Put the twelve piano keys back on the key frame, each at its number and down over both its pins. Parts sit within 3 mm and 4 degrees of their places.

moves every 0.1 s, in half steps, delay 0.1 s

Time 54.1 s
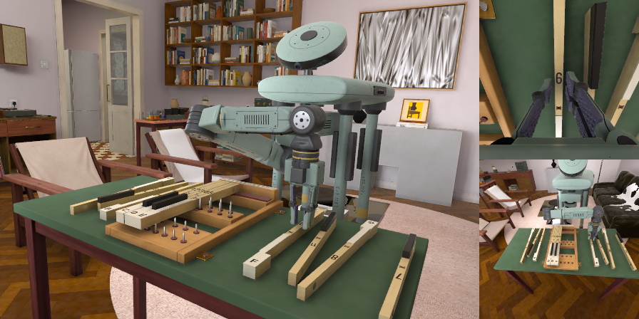C510 R542571455500600500583500444024e474518514

hold
R500502500
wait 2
R500500500500500500476
hold
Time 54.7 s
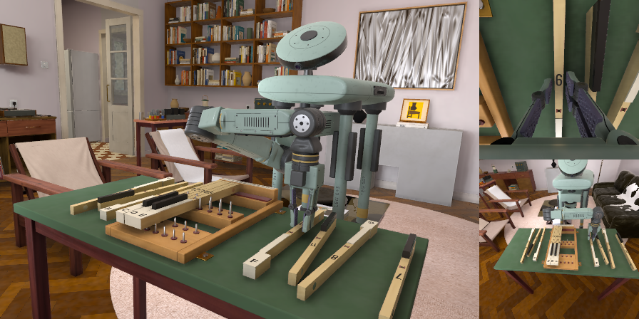C510 R542572455500600500583500444024e474519514

hold
hold
hold
hold
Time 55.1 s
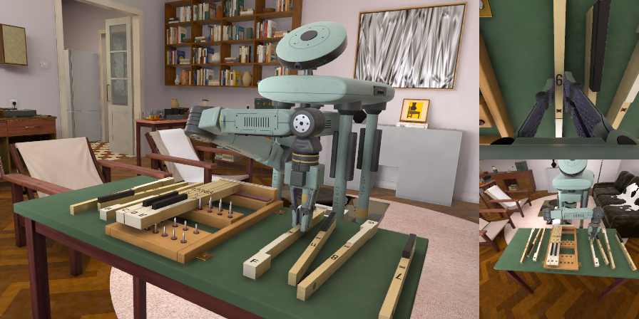C510 R542572455500600500583500444014e474519514

hold
hold
R500498500
R500492500
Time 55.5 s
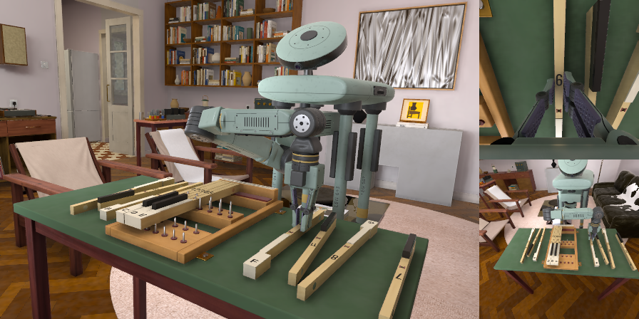C510 R542572455500600500583500444014e474519514

R500478500
R498456501
R493436504
R484418509
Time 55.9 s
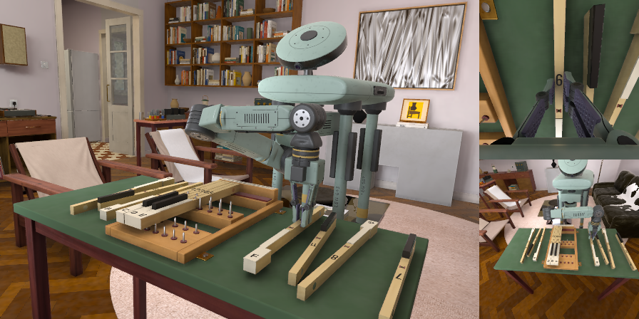C510 R542568455500600500583500444014e474518515

R464418519
R437428534
R412450547
R394474557502500499500
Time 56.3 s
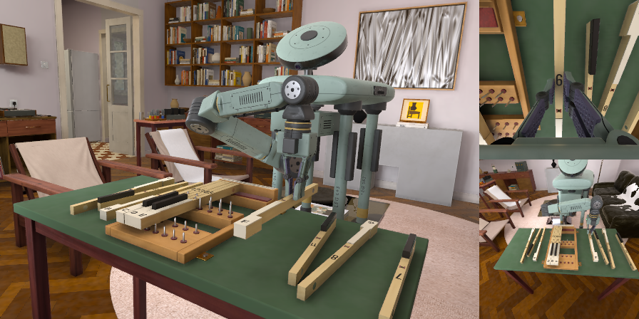C510 R532550460501600499583499444014e471514526

R385490562504500499500e462534597
R377498564504500499500e475514618
R380500565504498499500e491498622
R385502564e502490616
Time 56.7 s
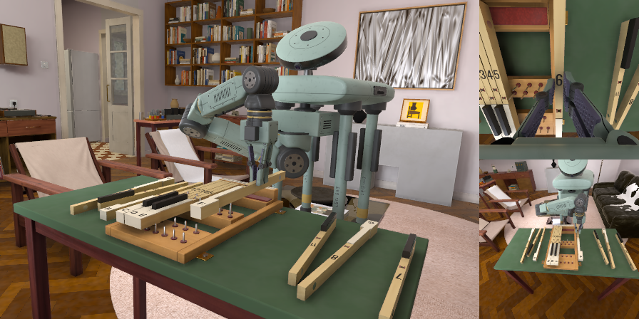C510 R511548471502600501583499445014e466518543

R394506557504500501500e503500595
R411512545e508498575
R438514531e512490555
R464512519501498502500e508494533
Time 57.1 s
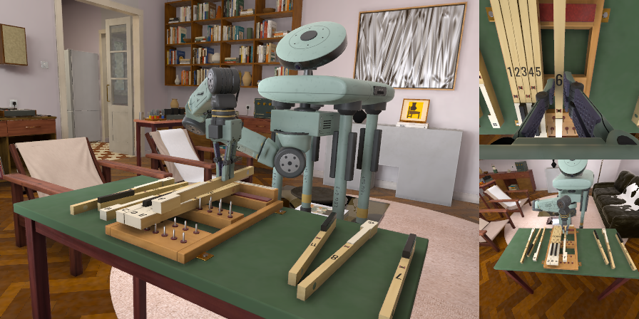C510 R488550484503600503584499445014e467518566

R486506508500498500500e502500512
R496504501
hold
hold
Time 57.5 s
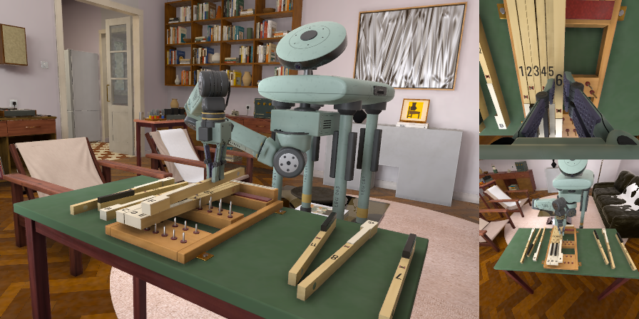C510 R485551485503600503584500446014e467518568

hold
hold
R500504500
R500510500
R499516502
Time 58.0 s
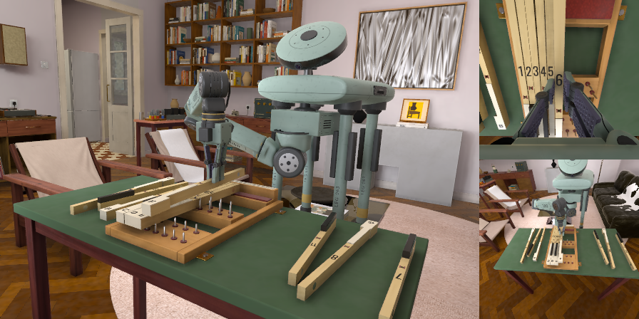C510 R485552485503600503584500446014e467518568

R497516503
R497514503
R498512501
R500514500
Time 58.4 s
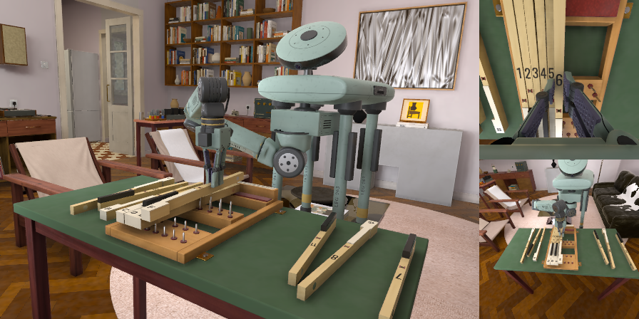C510 R485555486503600503584500446014e466520569

R500516500500502500500
R500522500
R500526500
R500522500
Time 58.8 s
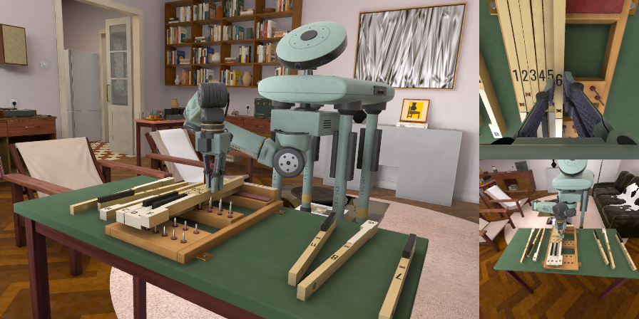C510 R485559486503600503583500445014e466521569

R500514500
hold
hold
hold
R500500500500500500510
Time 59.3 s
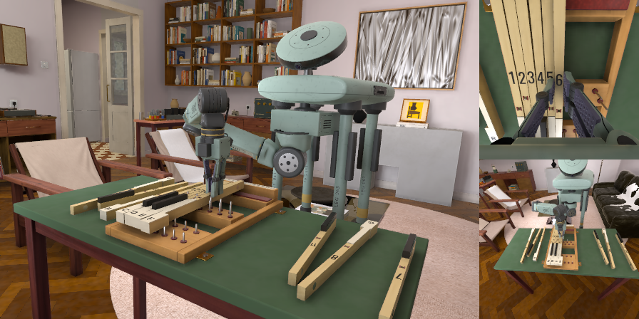C510 R485562486503600504583500445014e465523569

hold
hold
hold
hold
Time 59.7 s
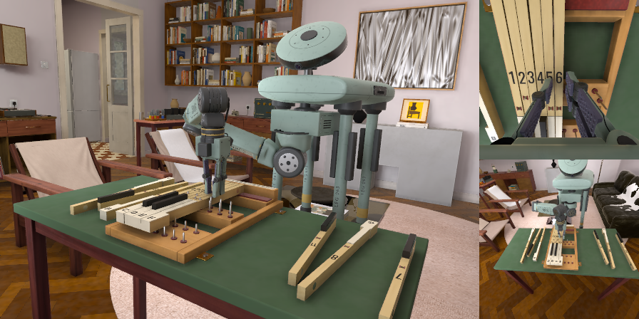C510 R485561486503600504583500445024e465523569

hold
R500496500
R503490497500502500500
R511474488500512500500
R524464476500524500500
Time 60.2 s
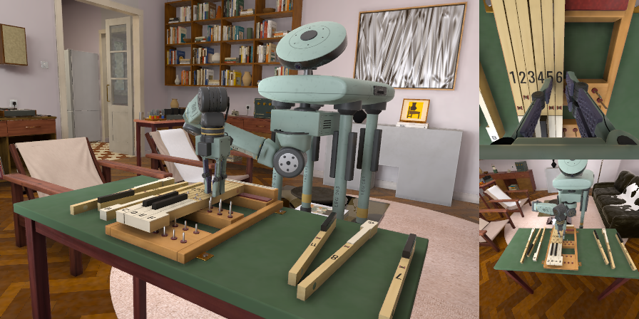C510 R485561486503600503583500444024e465523569

R547466455500544500500e519440459
R565478437500564500500e522436441
R579488422501578502500e508466414
R587496413499586502500e499494394
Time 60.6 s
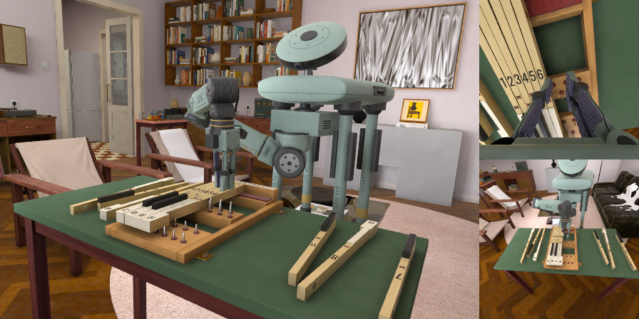C510 R495554475503600503558500418024e469511556

R590502410498590501500e503504386
R592500410498592501500e511508382
R591500412498590501500e518510380
R593502412500590500500e529506381
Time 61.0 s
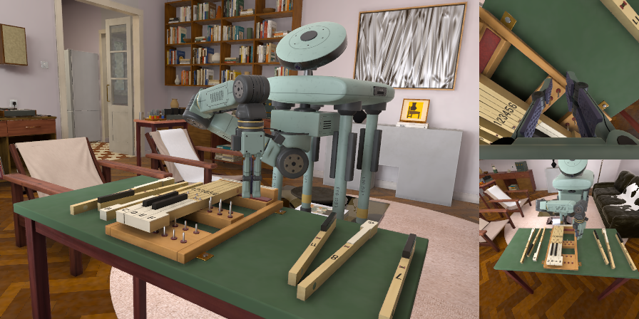C510 R512554459503600500506500400024e470511538

R591502412501590502500e540504384
R592500410501592502500e553502384
R590500410499592502500e558508389
R592500410498592501500e570500398
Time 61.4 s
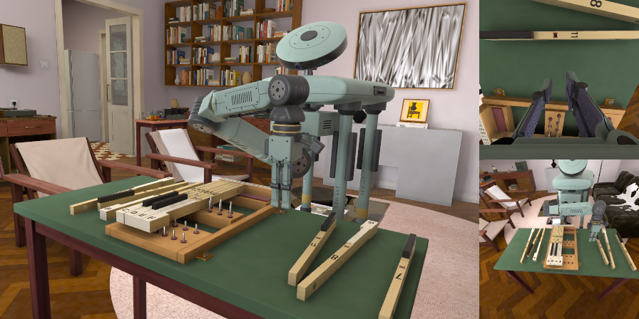C510 R533554439501600500439501421024e481512507

R592502410498592501500e579496403
R589500413498590501500e585504408
R590502410500590500500
R590508410500590500500
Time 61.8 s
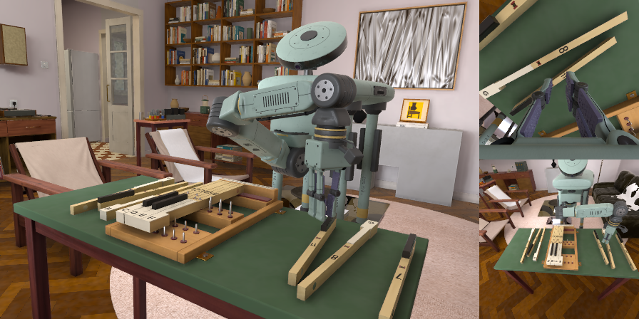C510 R552554421500600499403500474024e499513487

R586518411501588502500
R585532416498586501500
R570548429498572501500
R556554442498558501500
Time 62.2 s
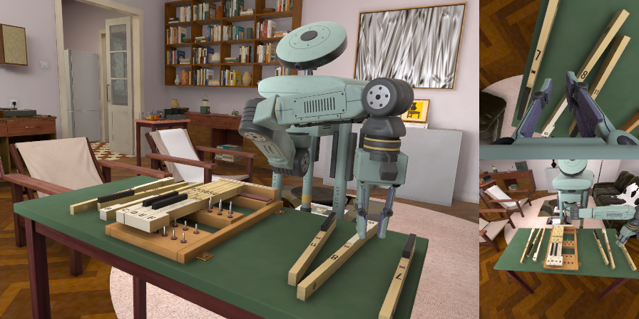C510 R568557405500600501404500527024e517513477

R533544463498538501500
R517526480498520499500
hold
R499502498500502500500
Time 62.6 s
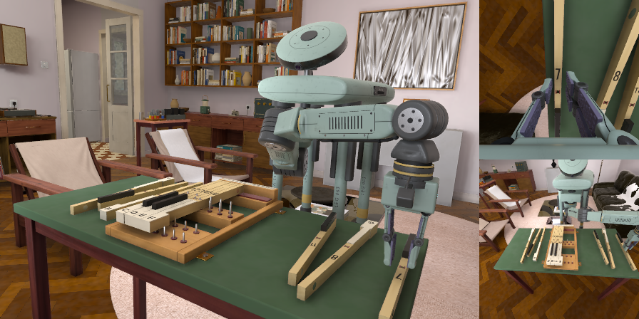C510 R576566397500600500416500555024e527518471

hold
hold
R498510501
R500518500
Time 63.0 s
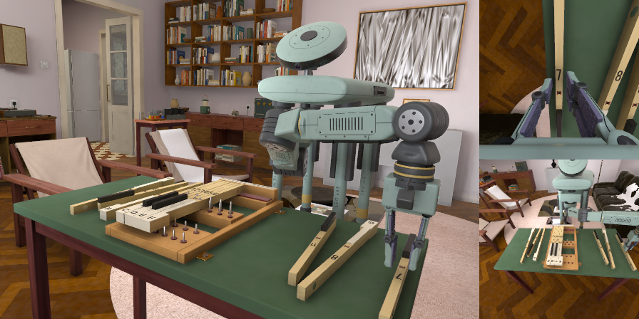C510 R576566396500600500417500555024e527518471

R499526498
R501526498
R500522500
R501514502
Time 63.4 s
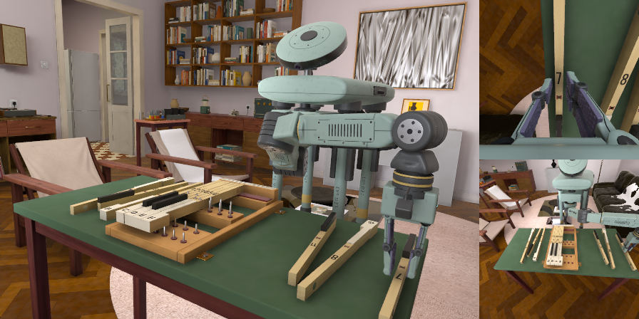C510 R576571396500600501416500555024e526520470

R500508500
hold
hold
hold
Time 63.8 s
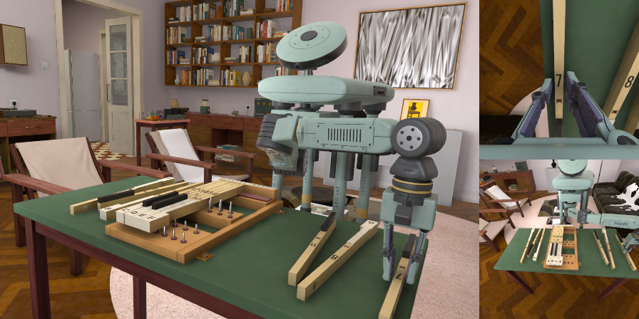C510 R576572396500600501416500555024e526521470

hold
R500498500498500501476
hold
R500500500500500500500
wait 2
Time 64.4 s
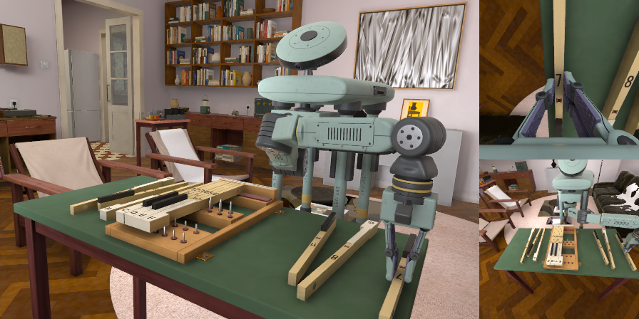C510 R576572396500600500416500555015e526520470

hold
hold
hold
R500500500
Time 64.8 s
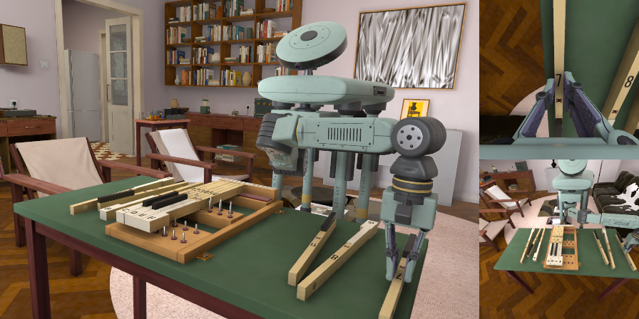C510 R576572396500600500416500555014e526520470

R500496500
R500488500
R500466500
R499446502
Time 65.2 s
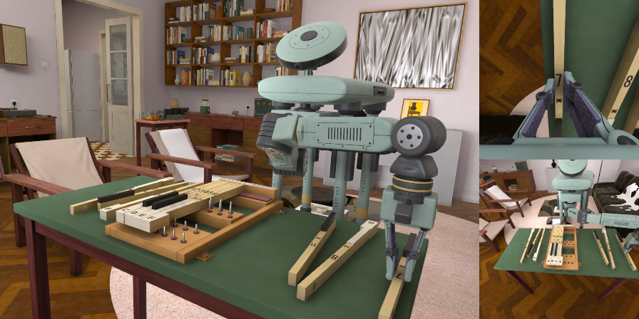C510 R576570396500600500417500555014e526519471

R492426509
R482418518500498500500
R463424536500492500500
R443438555500480500500
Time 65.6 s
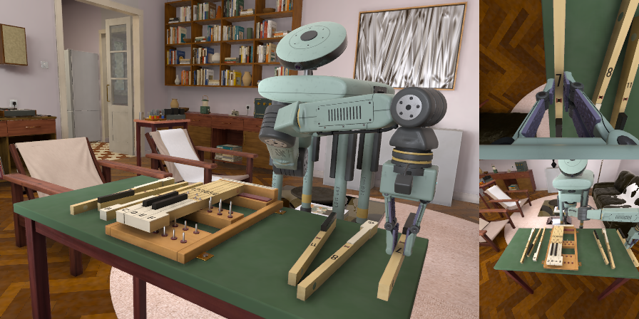C510 R574555399500600500416500554014e525512474

R426464572500458500500
R416484584502436499500e386508553
R410496590500416500500e381528555
R407500588500404500500e387534561
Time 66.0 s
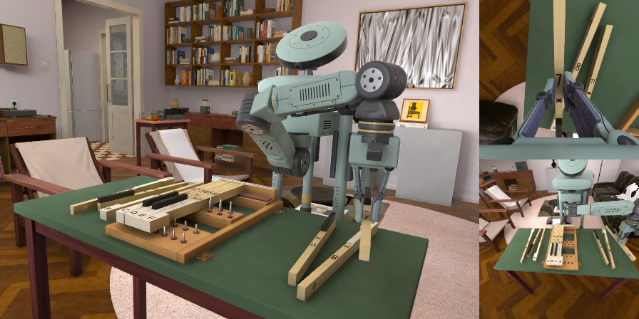C510 R561549412500600499405500530014e509509483

R407500588500398500500e400524570
R408500590502394499500e408522578
R412500589502396499500
R412502589500398500500e422532582
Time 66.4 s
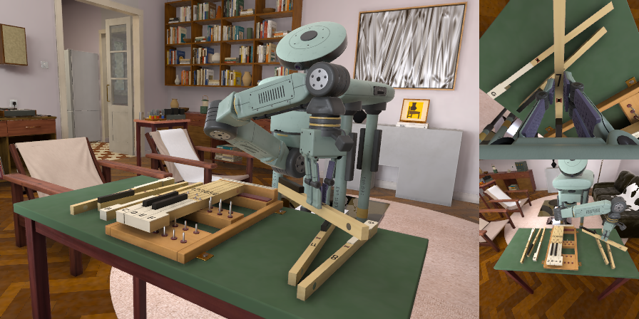C510 R540549432501600498412500453014e483517501

R408502590500396500500e429516598
R410500590502396499500e442502607
R412500589502396499500e451506609
R410500590500394500500e457504615
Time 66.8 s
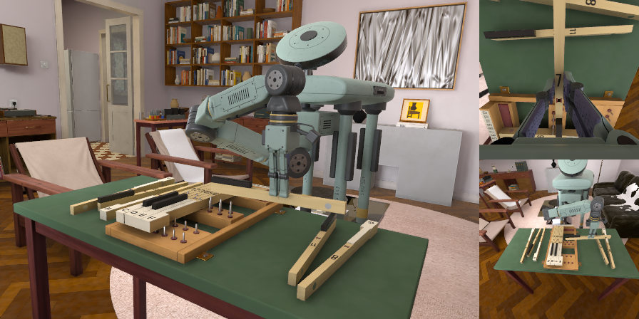C510 R522549450502600499467500406014e470519523

R409500588502398499500e469498618
R411500587502398499500e479496619
R412502589502398499500e488498619
R416502584502404499500e495498610
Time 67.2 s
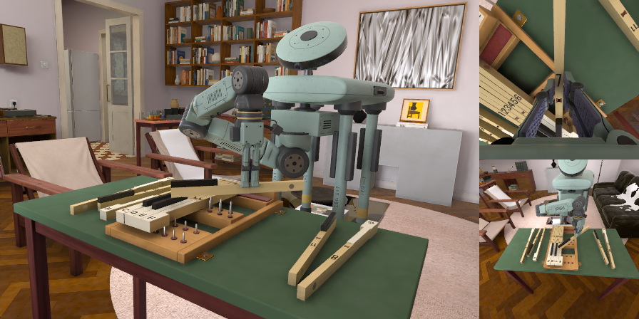C510 R506549466503600500530500405014e466519541

R430508571502418499500e501498594
R442514557502434499500e507496577
R465514536502458499500e509492550
R482508518502478499500e508490527
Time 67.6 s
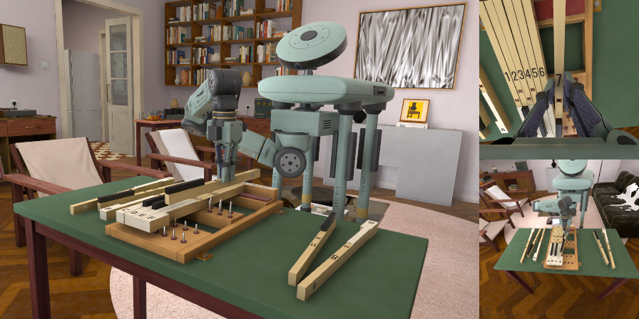C510 R490551482502600503581500441014e466519563

R495504506
hold
hold
hold
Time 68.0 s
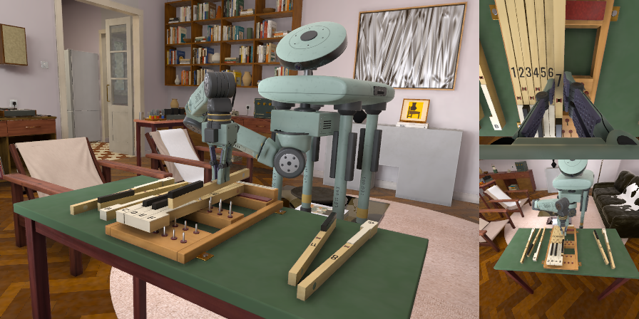C510 R489552483502600504584500445014e466518564

R499504498
R498510499
R496516499
R496516501
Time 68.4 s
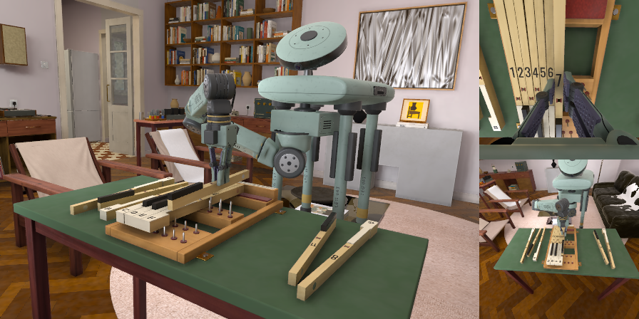C510 R489553483503600504584500445014e466519565

R497516503
R499514502
R500514500
R499516498
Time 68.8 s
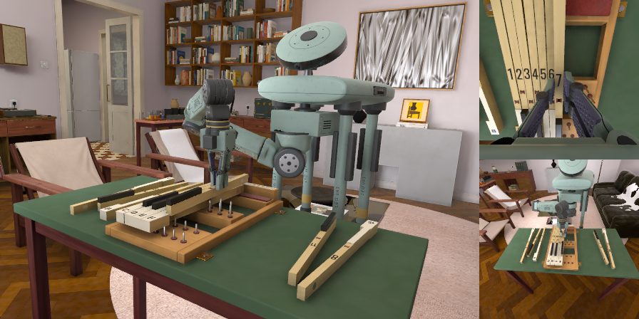C510 R488557484502600504584500445014e465521565

R499520498
R500524500498502501500
R500520500
R499512498
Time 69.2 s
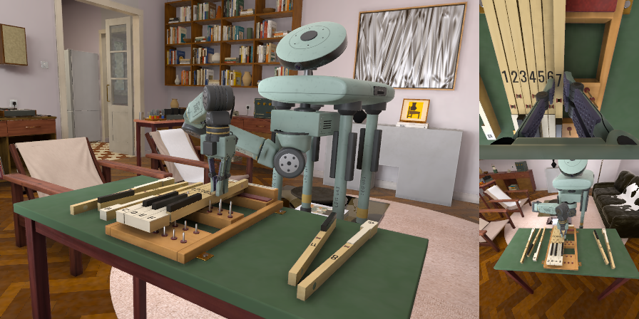C510 R488561484502600503583500445014e465523566

hold
R499502498
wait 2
R498500499500500500510
hold
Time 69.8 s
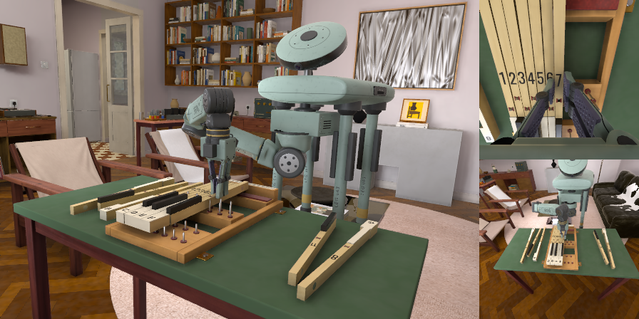C510 R488562484502600503583500445014e465524566

hold
hold
hold
hold
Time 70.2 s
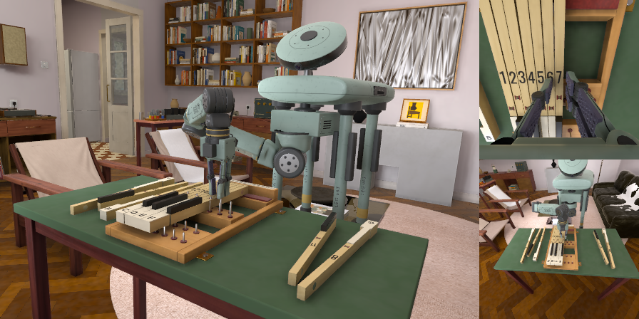C510 R488561483502600503583500445024e465523566

R500496500
R503490497
R512474486
R525464472
R546466451501502502500e509458441
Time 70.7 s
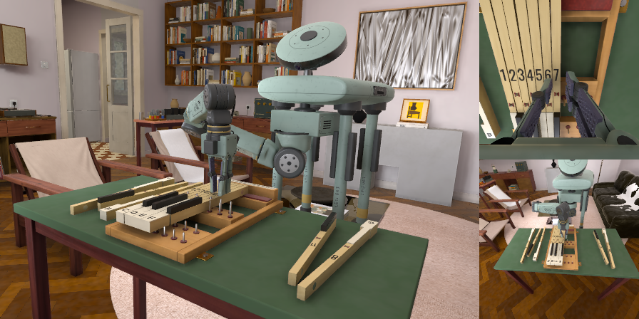C510 R490558482502600503583500445024e465522564

R564478429e513454419
R580490413498502501500
R588496403498504501500
R591500400498504501500e525482380
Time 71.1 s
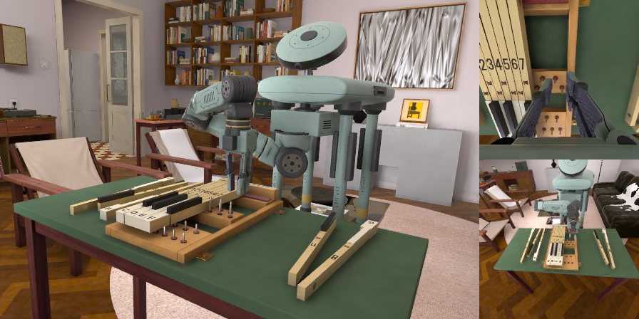C510 R503554466501600503582501443024e467514548

R593500399496504501500e526504371
R591502400
R592502397498504501500
R590502398498504501500
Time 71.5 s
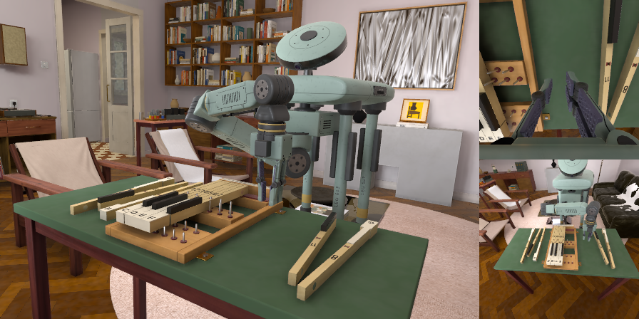C510 R522554446501600502581501441024e474512522

R591504400496504501500
R589518400e565528391
R588534403496504501500e566542394
R573552417e558540416
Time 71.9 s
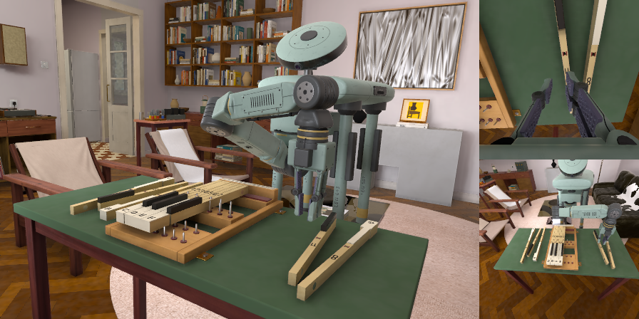C510 R541556425500600502580501439024e487512499

R556554437
R534540461
R516526478
R504512493
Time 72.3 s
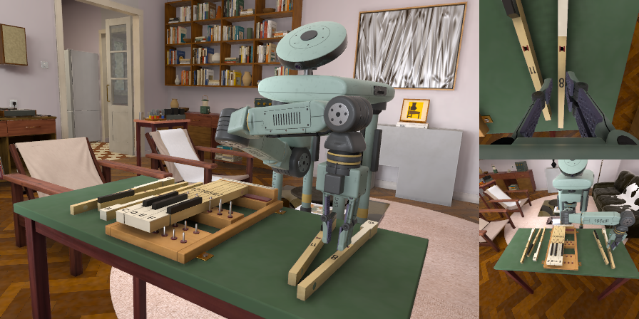C510 R552565414500600501579501438024e498519484

R501504498
hold
hold
R500508500
R501518502
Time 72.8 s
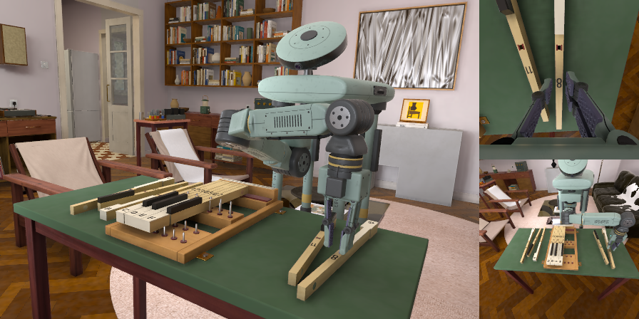C510 R552566413500600501579500438024e498520484

R501526502
R500528500
R500522500
R500514500498500501500
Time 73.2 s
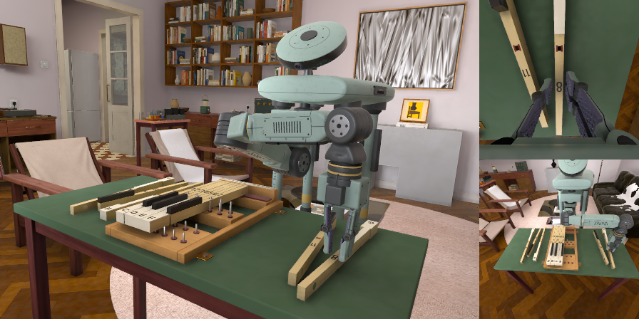C510 R552571413500600501579500438024e497522484

hold
hold
hold
R500500500500500500476
hold
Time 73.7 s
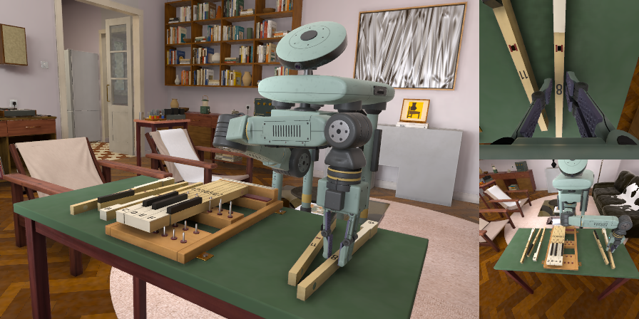C510 R552572413500600500579500438024e497522484

hold
hold
hold
hold
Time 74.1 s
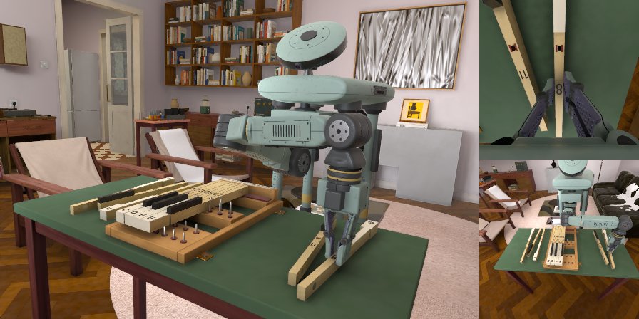C510 R552572413500600500579500438015e497522484

hold
hold
R500498500
R500492500
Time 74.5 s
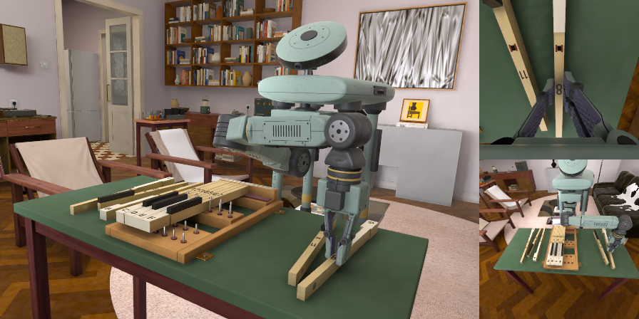C510 R552572413500600500579500438014e497522484

R500478500
R502456499
R499436502
R492420509
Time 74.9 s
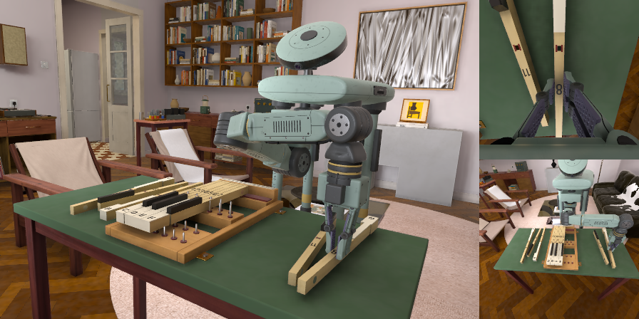C510 R552568413500600500579500438014e498520484

R481418520500506500500
R467430535500514500500
R454448549500530500500
R445470560500552500500
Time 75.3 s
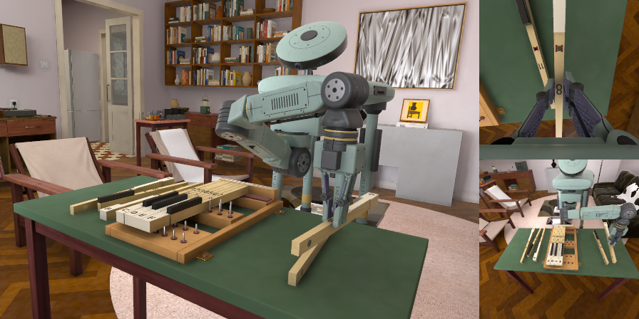C510 R547551419500600499574500433014e495511492

R440488566502572499500e446490564
R439496568502586499500e445496567
R439500568502596501500e449500567
R439500568502598501500e453502566
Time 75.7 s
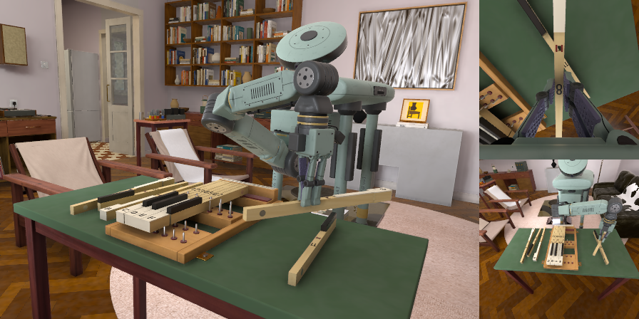C510 R536548430499600499538499407014e486510502

R437500569502600501500e458494575
R439500566502598501500e461500572
R439500568502600501500e466500575
R437500569502602501500e471492586
